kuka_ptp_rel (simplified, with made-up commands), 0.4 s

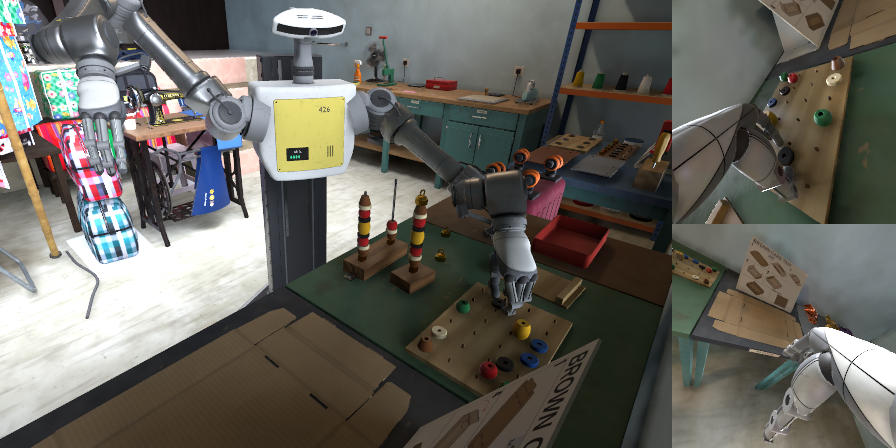R joints 30 147 -46 117 -33 34 162, 423 -473 1079, 0 0 -100, 100 0 0, 104, tips 9 -10 133, 25 112 135, 7 113 135, -11 113 131. L joints 49 36 -33 91 42 -76 25, 769 198 812, 1 -1 -100, -95 31 -2, 20, tips 16 -25 122, 17 -77 123, 7 -47 80, -11 -43 71. Torso joints 583. Base. Camera 1252 -339 1305, -84 31 -44, 34 94 1

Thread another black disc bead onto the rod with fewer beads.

R: PTP_REL {A1 -0.04, A2 -0.01, A3 0.05, A4 -0.04, A5 0.01, A6 0.02, A7 0.01}
L: GRIP(13.5)
L: SET_thumb({thumb_x 1.2, thumb_y -5.6, thumb_z -0.5})
L: SET_index({index_x 1.2, index_y 4.0, index_z -0.3})
